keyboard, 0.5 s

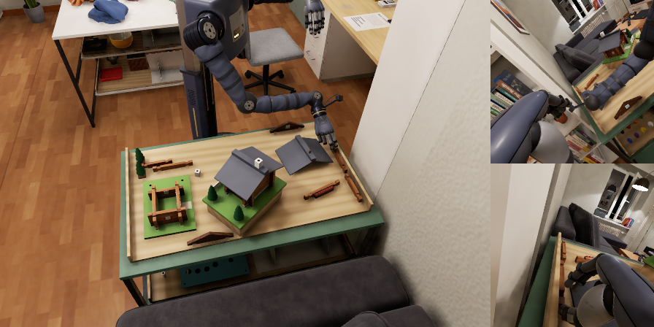R 380 1090 1094, 34 87 -35, -4 -36 -93, 25, tips 15 27 124, 24 67 126, 6 67 125, -10 40 66, -21 39 60. L 287 765 1513, 2 97 -26, -8 26 96, 96, tips 15 12 123, 21 -106 124, 4 -106 125, -13 -107 122, -28 -104 102. Base. Camera 1144, 0 74 67, 100 1 0

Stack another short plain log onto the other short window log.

R> f21
